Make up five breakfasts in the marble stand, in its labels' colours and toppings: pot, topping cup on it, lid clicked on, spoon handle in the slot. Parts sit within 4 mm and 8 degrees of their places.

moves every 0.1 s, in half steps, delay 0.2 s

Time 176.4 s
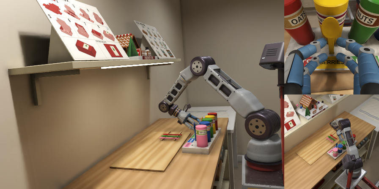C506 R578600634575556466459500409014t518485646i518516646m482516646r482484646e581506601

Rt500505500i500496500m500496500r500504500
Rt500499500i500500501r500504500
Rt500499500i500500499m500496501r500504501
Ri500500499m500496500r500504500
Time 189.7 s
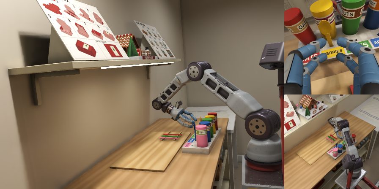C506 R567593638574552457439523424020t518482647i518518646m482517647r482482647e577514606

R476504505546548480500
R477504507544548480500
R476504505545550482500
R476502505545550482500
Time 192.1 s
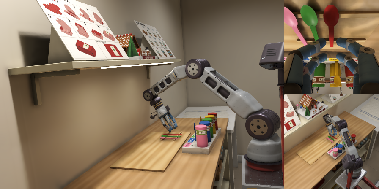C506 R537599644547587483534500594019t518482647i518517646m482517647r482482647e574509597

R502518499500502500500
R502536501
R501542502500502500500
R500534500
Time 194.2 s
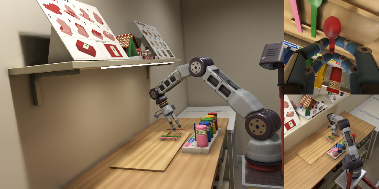C506 R546599647540587471497533594007t519490647i518513647m482506646r482494646e580507602

R542490514455446524500m500488494
R540488515457446524500
R540488515456444522500
R540490515456444520500
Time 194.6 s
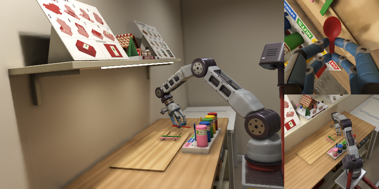C506 R555596650539582459457556570007t519490647i518513647m482505646r482494646e584509607

R540490513456444520500
R540490513458444521500
R537490512458442519500
R537490512458442519500
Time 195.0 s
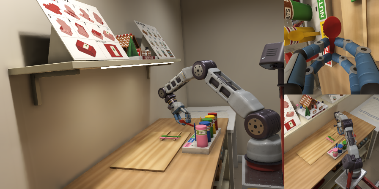C506 R564594653546574452427563527007t519490647i518513647m482505645r482494646e586513612

R536490508457444517500
R537490503457444517500
R535494500457444517500
R536494495457444515500
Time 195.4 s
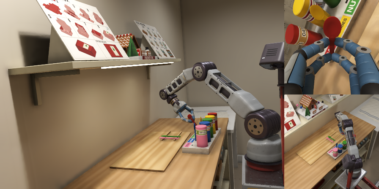C506 R572591655558566451419553475007t519490647i518513647m482505645r482494646e586514613

R534494494457446515500
R533496492456446513500
R533498492454448512500
R531500491454450512500
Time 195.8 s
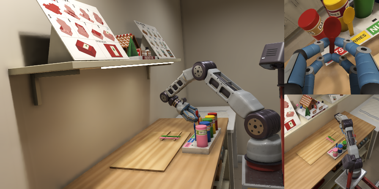C506 R580590654569558457433529432007t519490647i518513647m482505645r482494646e586512611

R527502494461460510500
R521502494470470505500
R511502496482484503500
R504500499494494502500
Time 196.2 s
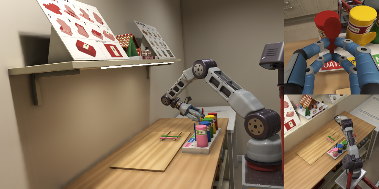C506 R586590652578551463456503410007t519490647i518513647m482505645r482494646e586511610

hold
R498500501
Rm500503500r500497500
hold
hold
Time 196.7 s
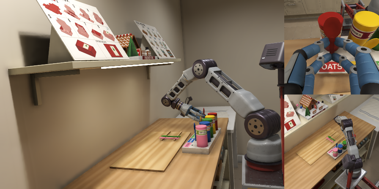C506 R586590652578551464458500409007t519490647i518513647m482506646r482494646e586510609

Rm500503500r500497500
hold
Rm500503500r500497500
Rm500503500r500497500
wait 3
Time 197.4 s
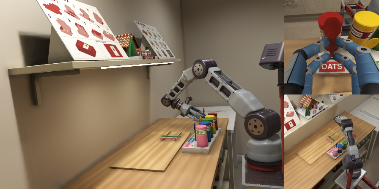C506 R586590652578551464458500409007t519490647i518513647m482512645r482488646e585510609

R501514502496500499500
R499526504493500498500
R499526504495500497500
R500516500
R500514500
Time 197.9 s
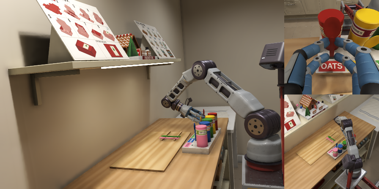C506 R586593653579549463458498409007t519490647i518513647m482512646r482487646e584514612

R500516500
hold
hold
R500500500
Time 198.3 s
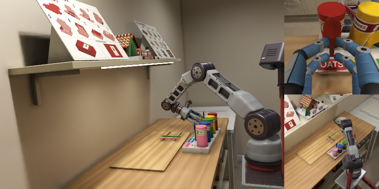C506 R586596653579548463458498409007t519490647i518513647m482512646r482487646e584515612

hold
R500502500
R500510500
R500518500
R500520500
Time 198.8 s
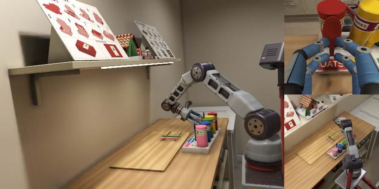C506 R586598653579548463458498409007t519490647i518513647m482512646r482487646e583515613

R500516500
hold
R500504500
hold
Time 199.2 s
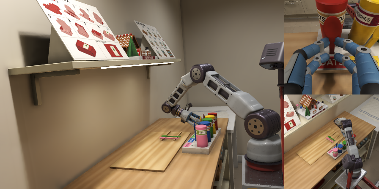C506 R586600653579548463458498409006t519490647i518513647m482512646r482487646e583517613

hold
R498502501t500508497i500487495m500503500r500497500
Rt500503499i500496499m500501500r500499500
Rt500499500i500501500
R500500500
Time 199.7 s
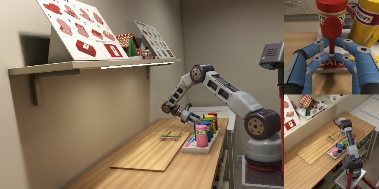C506 R586600653579548463458498409007t519490647i518513647m482513646r482486646e583517614

Rt500499500i500501500
Rt500499500m500501500r500499500
Rt500497499i500503499m500503500r500497500
Rt500496499i500504499m500504500r500496500
Rt500496500i500503500m500503500r500498500
Rt500497500
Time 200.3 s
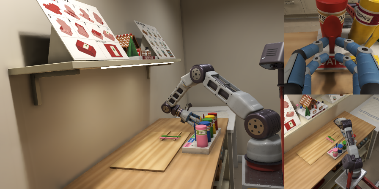C506 R586600653579549463458498409013t519486646i518516647m482515645r482485646e583517614

Rm500501501r500500501
Rr500499501
Rt499499500
hold
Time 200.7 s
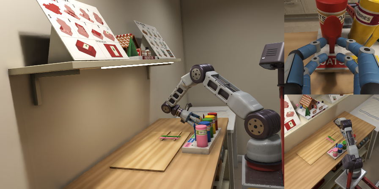C506 R586600653579549463458498409019t519483646i518518647m482517646r482483646e583517614

hold
hold
hold
hold
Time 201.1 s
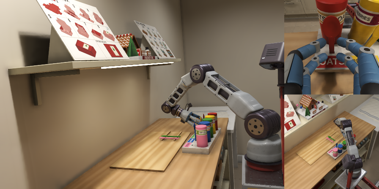C506 R586600653579549463458498409020t518482646i518518647m482518646r482483646e583517614

hold
hold
hold
R489490504503498503500
